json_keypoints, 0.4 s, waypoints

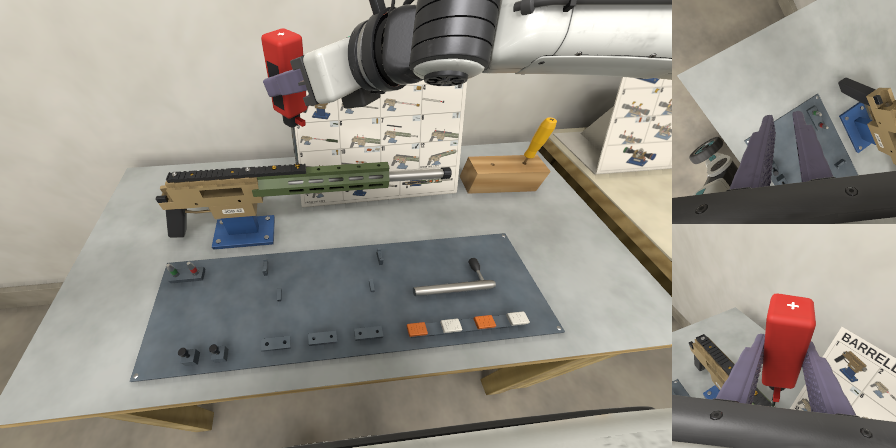R 577 20 1155, 70 58 -42, 64 -77 1, 42. L 350 400 1065, 31 0 -95, 89 -34 30, 22. Base. Head -6 51. Camera 144 -8 1344, 63 -6 -77, -10 -99 0
{"right": {"points": [493.8, -49.5, 1205.4, 557.7, 43.7, 1154.6, 597.2, -3.6, 1154.9]}, "left": {"points": [312.3, 399.7, 1178.4, 368.8, 392.3, 1070.8, 331.3, 406.7, 1058.3]}, "base": [0.0, 0.0, 0.000], "head": [-0.103, 0.888]}

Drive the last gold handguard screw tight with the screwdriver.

{"right": {"points": [496.5, -48.2, 1194.0, 563.1, 40.8, 1142.0, 596.1, 1.0, 1141.8]}, "left": {"points": [313.8, 399.8, 1178.2, 370.1, 392.3, 1070.4, 332.6, 406.8, 1058.0]}}
